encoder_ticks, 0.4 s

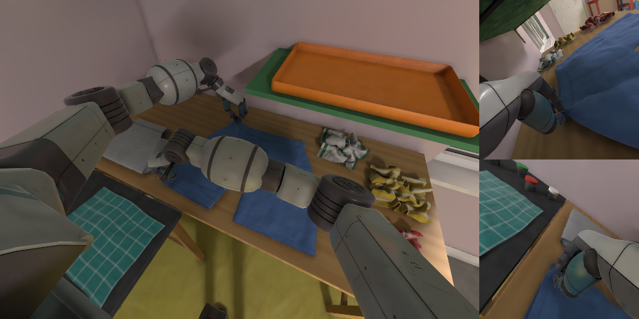R joints 83 -9 -90 88 54 -57 7, 421 459 19, 0 0 -100, 0 100 0, 6, tips 23 50 148, 30 72 151, 6 81 152. L joints 89 46 -68 57 119 -71 -82, 831 355 60, 2 -14 -99, -18 97 -14, 0, tips 22 -52 151, 31 -71 154, 6 -68 153. Torso joints 459. Base. Head 26 52. Camera 195 33 631, 56 27 -78, 43 -90 0
2989,1943,1023,3048,2660,1401,2126,6,23,50,148,30,72,151,6,81,152,3058,2573,1272,2698,3398,1238,1114,0,22,-52,151,31,-71,154,6,-68,153,459,0,0,2048,2341,2635

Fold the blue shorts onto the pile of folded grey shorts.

2987,1942,1021,3043,2659,1404,2125,14,22,42,152,30,76,154,6,79,154,3059,2572,1272,2696,3399,1237,1113,0,25,-75,141,29,-52,146,7,-62,150,459,0,0,2048,2341,2635
